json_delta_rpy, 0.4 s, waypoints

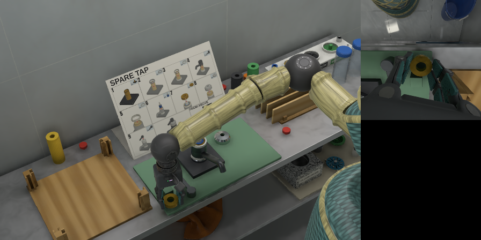R 530 369 45, 0 0 -100, 14 99 0, 48. Camera -526 697 1390, 69 -25 -67, -38 -92 -5

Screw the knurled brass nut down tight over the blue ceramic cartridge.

{"arm": {"position": {"x": 25.9, "y": -30.6, "z": 51.1}, "rotation": {"roll": -0.2, "pitch": 0.0, "yaw": 14.8}, "grip": 0.34}}
